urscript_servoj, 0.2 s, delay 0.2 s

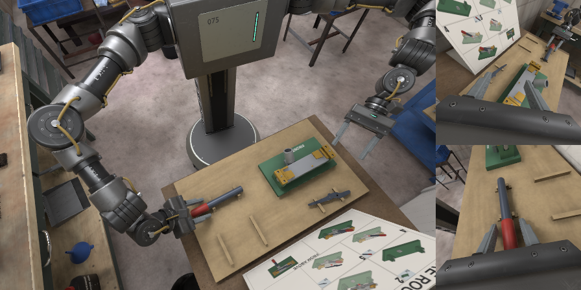R joints 94 44 -126 78 -24 51 -134, 565 -257 31, -12 76 -64, 99 15 0, 46. L joints 95 61 -99 117 -29 -2 -90, 569 206 171, 48 -67 -57, -82 -58 -1, 70. Torso joints 700. Camera 719 -231 752, -45 12 -89, 32 95 -4
servoj([1.6363, 0.7707, -2.1946, 1.3647, -0.4273, 0.8855, -2.3463]) # right
rq_move(148) # right
servoj([1.6502, 1.0577, -1.7331, 2.0489, -0.5051, -0.0331, -1.5666]) # left
rq_move(92) # left
set_torso([0.700])

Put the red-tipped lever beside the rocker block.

servoj([1.6340, 0.7709, -2.1933, 1.3657, -0.4259, 0.8822, -2.3462]) # right
rq_move(240) # right
